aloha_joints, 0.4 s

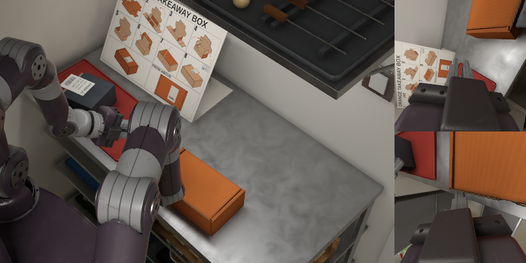R joints -32 42 31 103 -38 -37 58, 389 110 59, 25 59 -77, 29 -80 -52, 0. L joints 26 -2 82 90 -52 -49 -65, 452 231 137, 78 -29 -56, -59 -6 -80, 13. Torso joints 805. Base. Camera -165 -621 1311, 46 47 -75, 71 -71 0
[0.454, -0.038, 1.430, 1.565, -0.911, -0.862, -1.135, 0.14, -0.551, 0.728, 0.549, 1.799, -0.669, -0.640, 1.011, 0.00, 0.805, 0.000, 0.000, 0.000]

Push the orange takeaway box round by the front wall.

[0.822, 0.028, 1.413, 1.531, -1.179, -0.984, -1.211, 0.19, -0.524, 0.880, 0.396, 1.628, -0.880, -0.521, 1.234, 0.00, 0.806, 0.000, 0.000, 0.000]
